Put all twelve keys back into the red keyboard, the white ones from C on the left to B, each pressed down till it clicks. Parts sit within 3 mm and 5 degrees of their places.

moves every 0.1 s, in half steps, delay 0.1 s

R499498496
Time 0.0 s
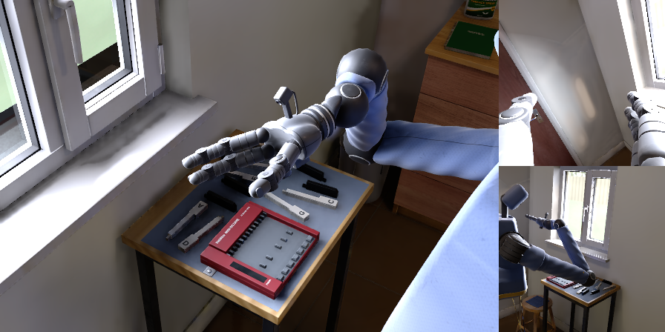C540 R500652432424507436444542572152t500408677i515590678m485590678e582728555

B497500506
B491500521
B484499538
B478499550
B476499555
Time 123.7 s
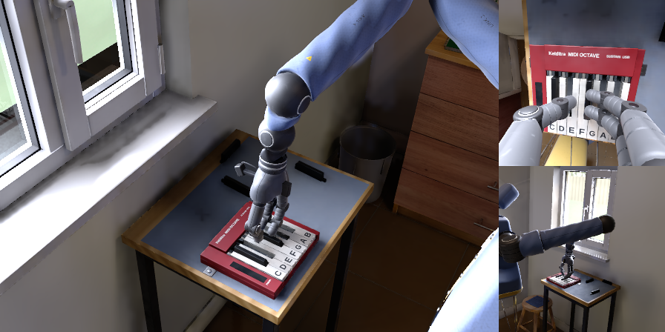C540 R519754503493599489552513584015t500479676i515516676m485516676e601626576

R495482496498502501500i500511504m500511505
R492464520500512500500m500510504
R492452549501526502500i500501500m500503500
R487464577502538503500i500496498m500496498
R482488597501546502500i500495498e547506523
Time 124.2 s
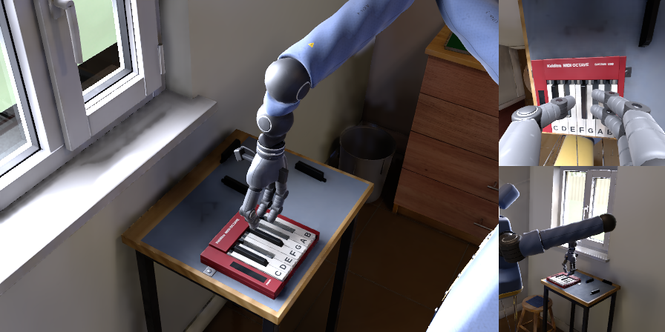C540 R516747516489599492569513571024t500477676i515523679m485524679e608623578

R479504608501552502500m500496498e542514522
R479504608502552503500e542518522
R480504606502552503500e539522522
R480504606501552504500e535524520
R480502606500552507500e534524518
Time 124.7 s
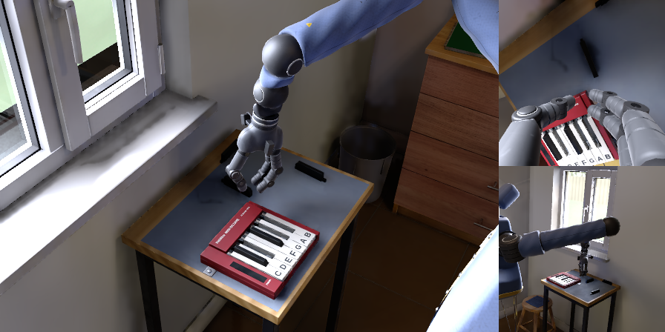C540 R510748543485599497592516535021t500477676i515521678m485521678e618628584

R481502607500552507500
R480502606499550506500
R480502606500550507500
R480504606498552508500
R480502606497552509500e517526510
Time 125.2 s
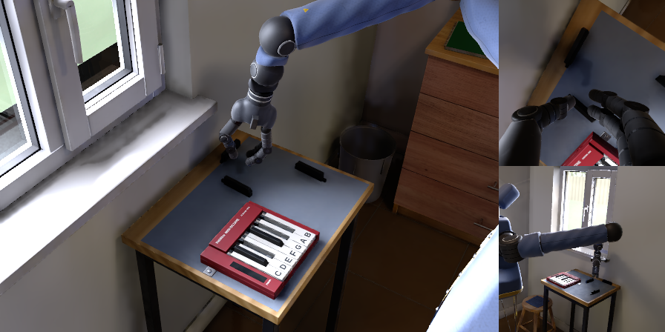C540 R505749572479598503597522488021t500477676i515521678m485521678e625634588

R480502603497550509500e513522508
R480504596497546509500
R486516575498536508500
R490524550500524507500
R495522521501512504500
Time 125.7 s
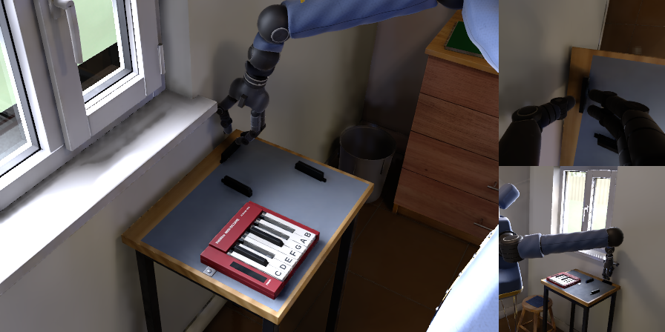C540 R501754596474596508584527452021t500477676i515521678m485521678e627641589

R497514502
R499506496
hold
hold
hold
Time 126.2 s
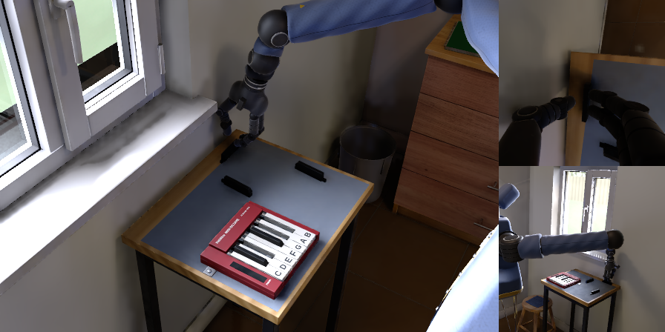C540 R500756596473596509583528452021t500477676i515521678m485521678e627643590

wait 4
R501506497502500499500
R501518497
R501526497
R501526497
R501518497
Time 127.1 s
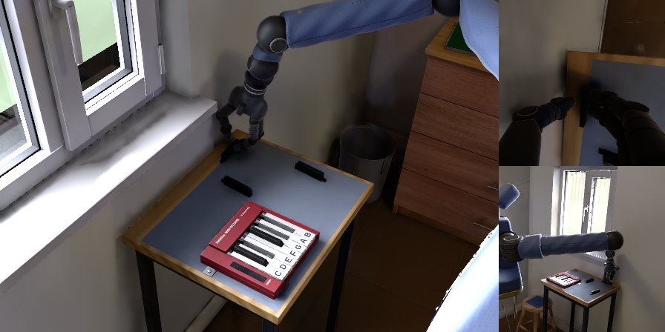C540 R500761596474596509583527452021t500477676i515521678m485521678e626645590

R501510497
hold
hold
hold
Rt500504500i500495500m500495500
hold
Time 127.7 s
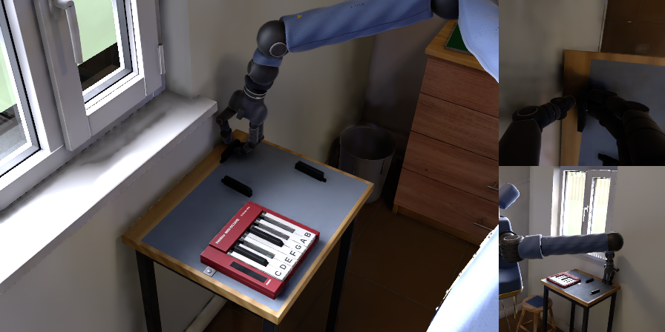C540 R500763596474596509583528452020t500478676i515520678m485520678e626646590

Rt500504500i500495500
Rt500504500i500495500m500495500
Rt500504500i500495500m500495500
Rt500499500i500495500m500495500
Rt500503499i500497499m500498499
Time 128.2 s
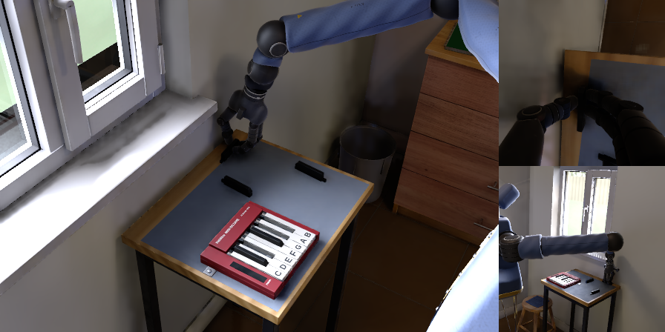C540 R500763596474596509583528452010t500482677i515514679m485514679e626646590

Rt500508497i500495498m500496498
Rt500512495i500494496m500494496
hold
Ri500491497m500492497
Rt500509497m500491497
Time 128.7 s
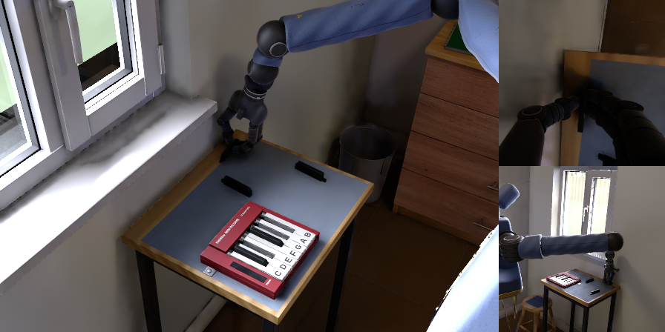C540 R500763596474596509583528452007t500485675i515514678m485515678e626646590

Ri500490497
hold
hold
R505494497499500496500
R512492492497498492500
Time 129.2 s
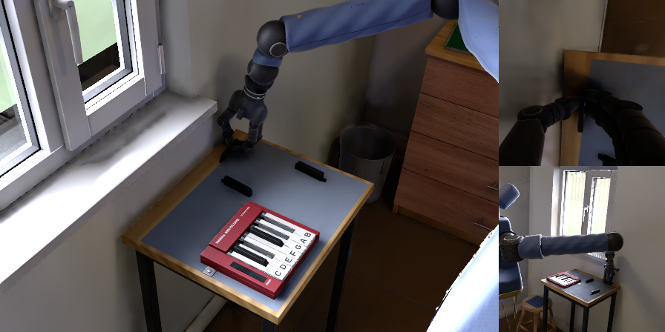C540 R501763596475596509584526452007t500485676i515514678m485514678e626646590

R519492485492498488500
R524494481490498485500
R519498485490498482500
R512500489492498484500
R505500494494500487500e466498489
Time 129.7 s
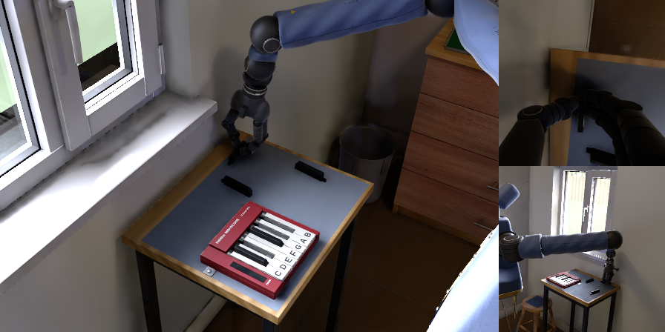C540 R506762593487599501587512452007t500485676i515514678m485514678e621644588

R502498496497500492500e474494491
Re485502496
hold
R501498497
hold
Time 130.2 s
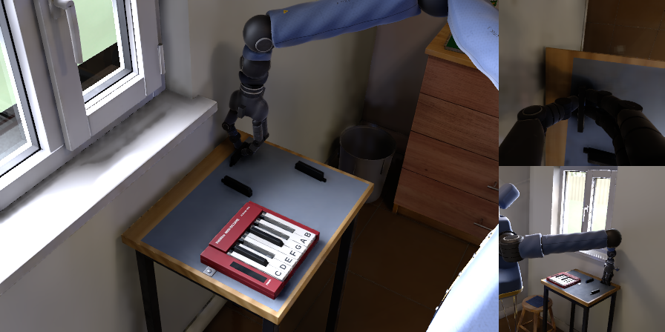C540 R506763592490600500587508452007t500485676i515514678m485514678e618644587

hold
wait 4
Rt500504499i500495498m500496499
Rt500499500i500499500m500499500
Rt500499500i500502500m500501500
Rt500498500i500503500m500503500
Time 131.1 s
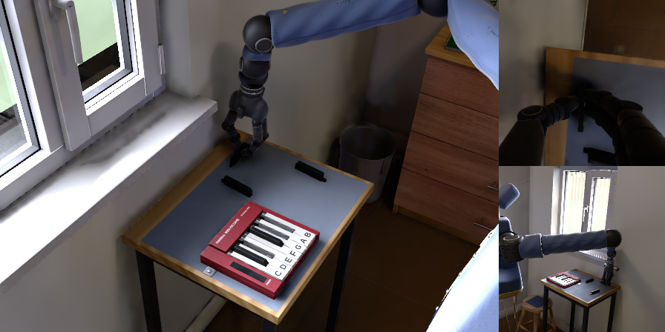C540 R506763592490600500587508452009t500483676i515514679m485515678e618643587

R499496498t500497500i500504500m500504500
hold
R501496497i500504500
Rt500499500
Rt500499500i500501499m500501499
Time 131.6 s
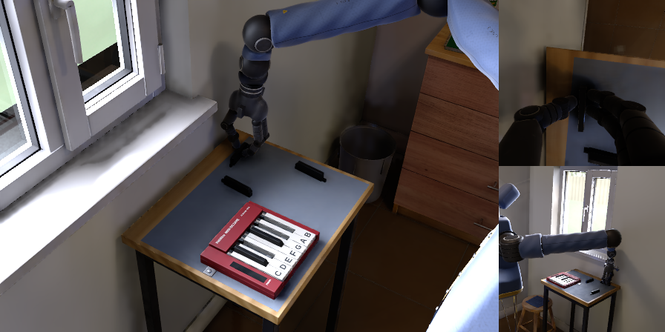C540 R506763592490600500587508452017t500480676i515519679m485519678e618643587

Rm500501500
Rm500501500
hold
Rt500499500
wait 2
R499496498497498495500
R498496501493498490500
R497496502495498489500
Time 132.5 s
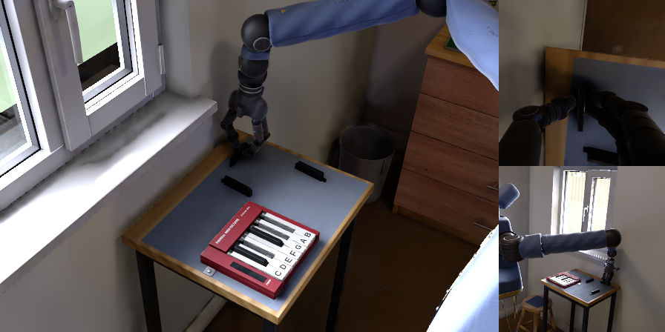C540 R506762593494600497588504453019t500478676i515520678m485520678e615643586

R499496498497498492500
R502496499498498497500
hold
R501498497
hold
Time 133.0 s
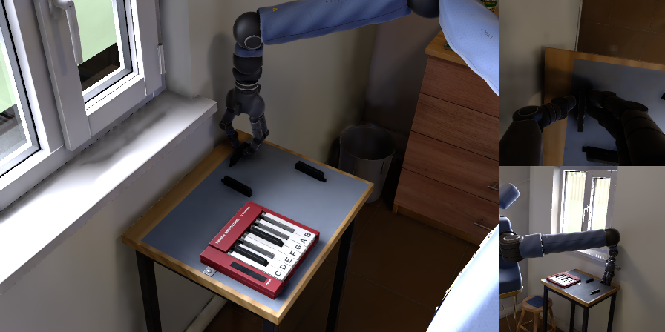C540 R506762593497600495589500454019t500478676i515520678m485520678e612643585

hold
hold
Rt500504500i500496500m500495500
hold
Rt500504500i500496500m500495500
Rt500504500i500496500m500495500
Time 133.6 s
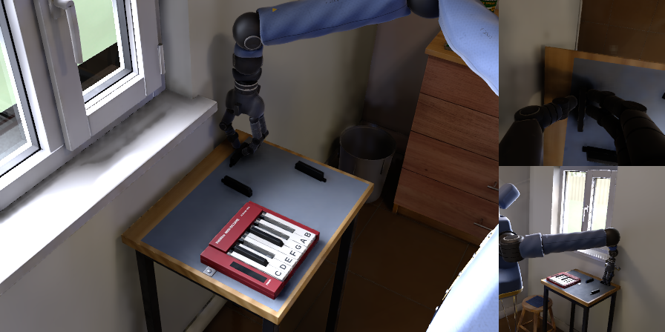C540 R506762593497600495589500454012t500482676i515517678m485516678e612643585

Rt500504500i500496500m500495500
Rt500499500i500495500m500499500
Rt500502499i500498499m500498499
Rt500507497i500496498m500495497
Rt500511495i500495497m500492496
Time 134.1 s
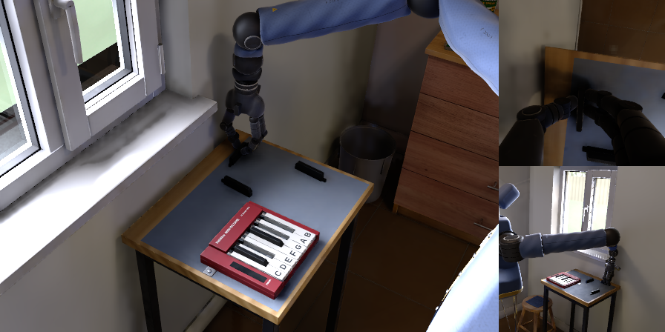C540 R506762593497600495589500454008t500483676i515514678m485513678e612643585

Rt500511496i500494497
Ri500493497
hold
hold
R501480497m500492497
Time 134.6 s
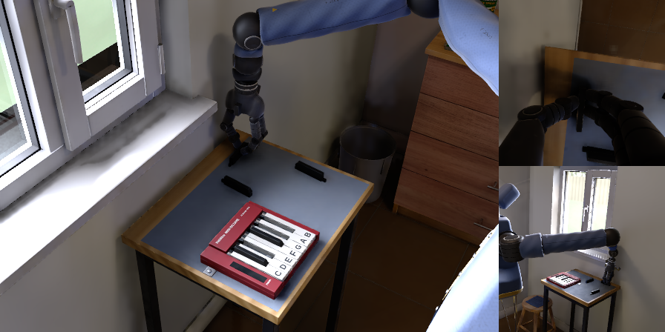C540 R506762593497600495589500454006t500485676i515514678m485513678e612643585

R502460496
R502430489502506499500
R506416474501514497500e501440487
R515438444501530494500e501444487
R526472414503546493500e503468493
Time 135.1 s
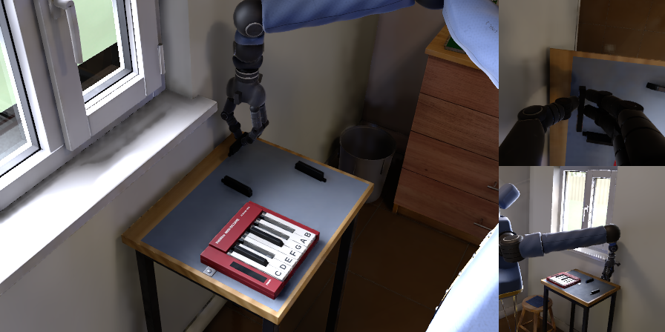C540 R507748589498600496585500447006t500485676i515514678m485513678e614632583

R530496402504554492500e500474493
R531498399504556492500e494480492
R531500397504556492500e488492493
R531500397504556492500e481478486
R531498399505556494500e477478484
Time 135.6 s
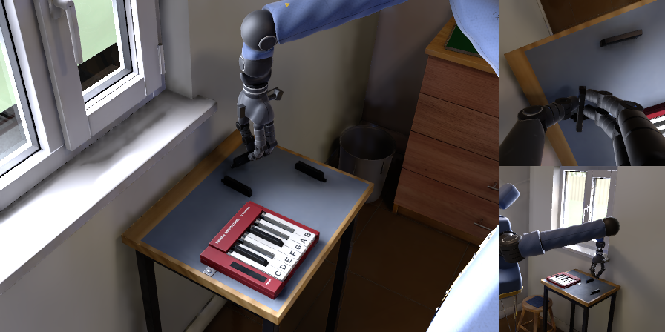C540 R515747564503600501548500412006t500485676i515514678m485513678e613625581

R531498399505556494500e477488487
R531498399505556494500e469476480
R530500398507558495500e464476476
R530500398507558495500e463486477
R531500399507556495500e457474469
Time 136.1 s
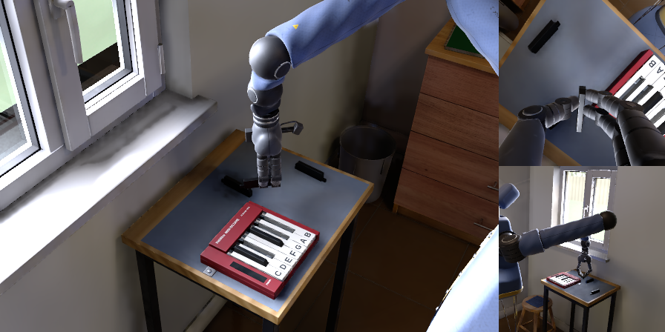C540 R524748537508600505498506400006t500485676i515514678m485513678e605619575

R530498402508554497500e455470465
R528498406508552497500
R523506424506542498500
R516512445506530498500
R509516470502516499500
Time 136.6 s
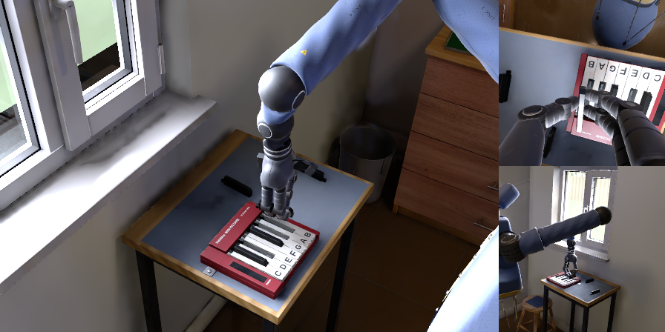C540 R531749515512599509455513412006t500485676i515514678m485513678e594616568

R503512486499506498500
R502506496
R501500497500500500500
hold
hold
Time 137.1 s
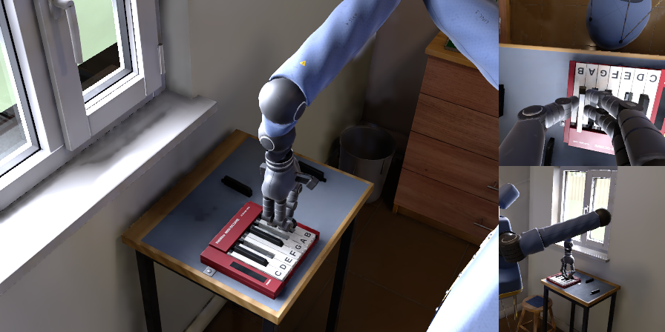C540 R532751512513599509451514414006t500485676i515514678m485513678e592618568

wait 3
R499504498503500498500e488490489
R497508499506500498500e478482479
R496508498506500498500e477490480
R499506498503500498500
R498504497
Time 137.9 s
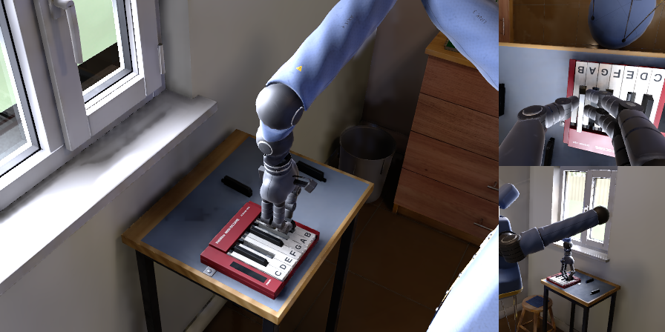C540 R531753512515598512451517414006t500485676i515514678m485513678e588615565

R498500497497500502500
R499498498490502507500
R502500503483502511500
R504502509480502514500
R504504509482502512500
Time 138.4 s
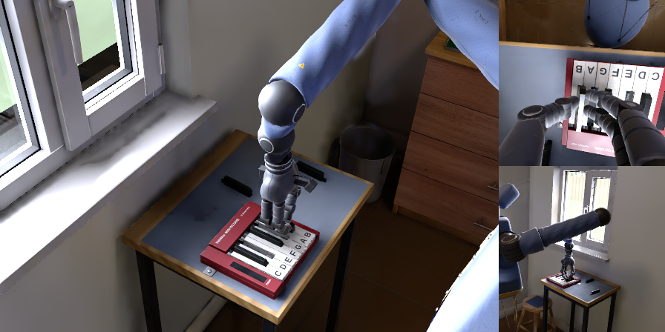C540 R531754513509600503450508414006t500485676i515514678m485513678e599619573

R503504505487502509500
R501504502493502505500
R499502498
R499502498
hold
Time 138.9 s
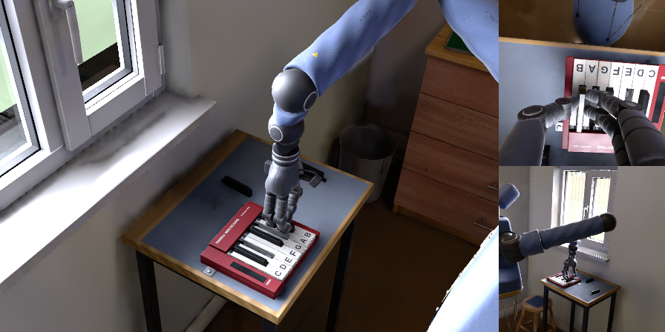C540 R531756514504600495448498414006t500485676i515514678m485513678e605623577

hold
hold
hold
Rt500507497i500494498m500495498
Rt500502499i500498499m500498499
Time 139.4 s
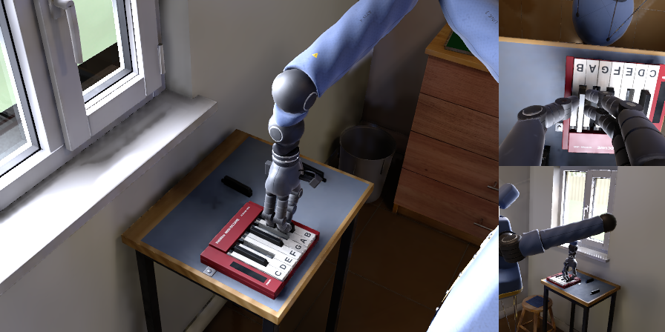C540 R532756514504600495448498414006t500485676i515514678m485513678e605623577

R501498497t500499500i500501500m500501500
Rt500498500i500502500m500502500
Rt500497500i500503500m500503500
Rt500497500i500503500m500503500
Rt500498500m500503500
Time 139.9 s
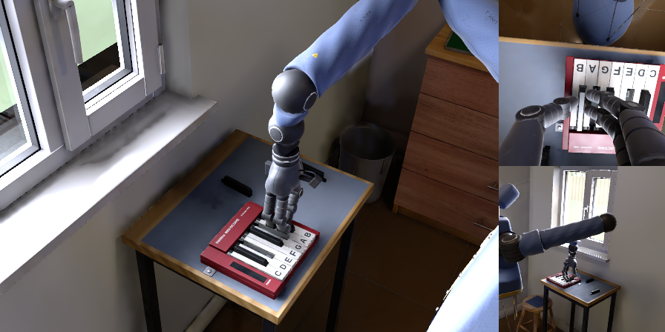C540 R532756514504600495448498414013t500481676i515517678m485517678e605623577

Ri500502500m500503500
Rt500499500
hold
hold
hold
R501486497
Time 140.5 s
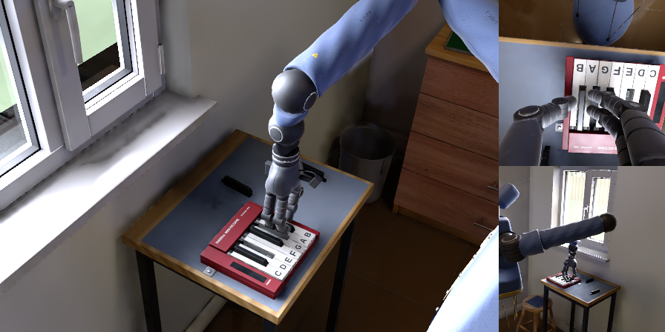C540 R532756514504600495448498414017t500479676i515519678m485519678e605623577

R499474498e508482497
R493472507511500498500
R490480517521502495500
R485494520525502495500
R485506520524502496500
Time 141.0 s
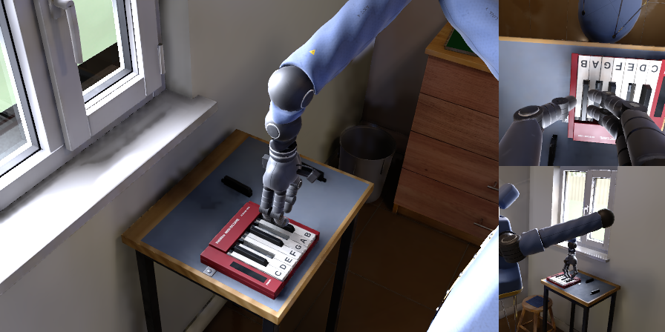C540 R530752518506600507448509415017t500479676i515519678m485519678e599616571

R491518508516500499500
R496524498
R501518497
R502518499502500499500i500503502
Ri500504503m500504503
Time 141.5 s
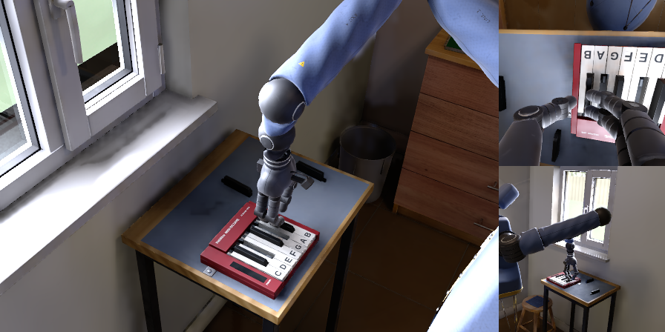C540 R528754519507599513448514416014t500479676i515516675m485516676e593617569

Ri500506503m500505503
Ri500507504m500507503
Ri500508504m500508504
R504512502t500499500i500509505m500509504
R505500504i500510506m500510505
R507486507i500511506m500510505e510486500
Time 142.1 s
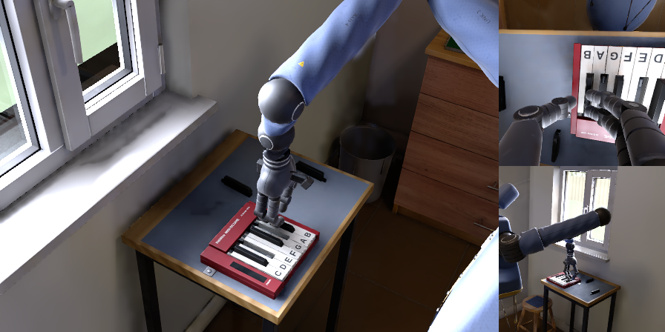C540 R528753520507599513448515416019t500479676i515520679m485520679e594617569

R511466524500502500500i500509504e533476509
R519452545498502501500m500503501e561474522
R528466573494504502500i500497498m500496498e585490539
R536490592492506503500i500494497m500495497e596512548
R536504603492506503500e596522548
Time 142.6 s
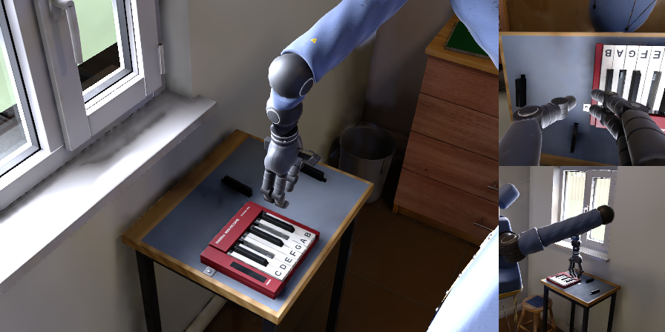C540 R535747538506600508444510417021t500479676i515522679m485521679e612613576

R536506603494506502500m500498499e591524542
R535506602494506502500e588524537
R534506600492506503500e585524532
R535506597491504501500e576522526
R534508593494504502500e565524521
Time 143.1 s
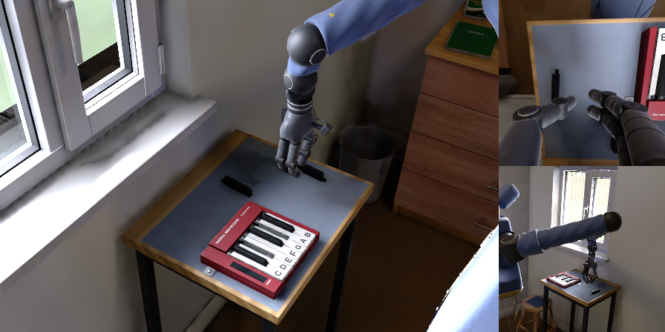C540 R544750562505600500441503420019t500479676i515521679m485520678e635618585

R527516571496504501500e546526517
R517524546498504501500e522524511
R506524520500502500500e507520507
R502516503
hold
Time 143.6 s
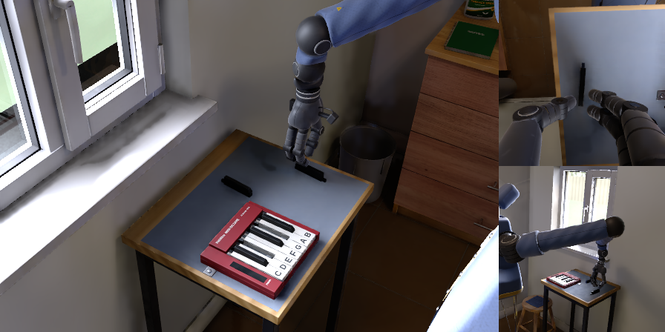C540 R548755574504600497439500421019t500479676i515521679m485520678e642623588

hold
hold
hold
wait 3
R499508498
R500518500
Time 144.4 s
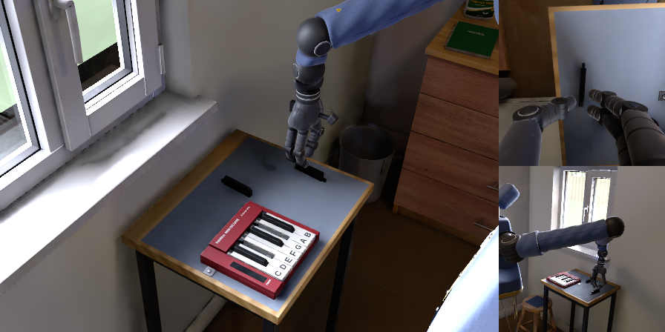C540 R548756574504600497439500421019t500479676i515521679m485520678e641623588

R500526500
R500526500
R502520499
R501510497e503524508
Re505520507
